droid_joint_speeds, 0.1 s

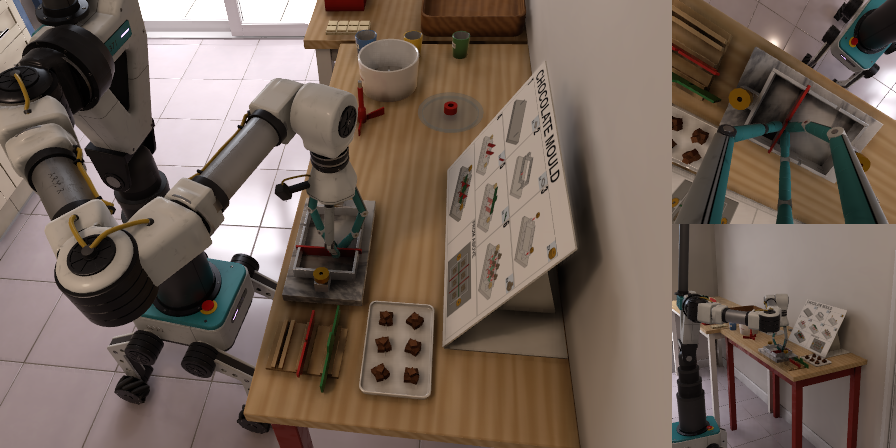R joints 89 47 -81 122 89 -98 -23, 522 -165 40, -2 -3 -100, -11 99 -3, 4, tips 0 -10 199, 5 5 199, -6 5 199. Torso joints 278. Base. Camera 765 -806 847, -24 64 -74, 96 26 -8

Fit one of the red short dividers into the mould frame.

[0.00, 0.00, 0.00, 0.01, 0.00, 0.00, 0.01, 0.96, 0.000, -0.005, 0.009, 0.000, 0.000, 0.000, 0.000, 0.000, 0.000, 0.000, 0.000, 0.000, 0.00]
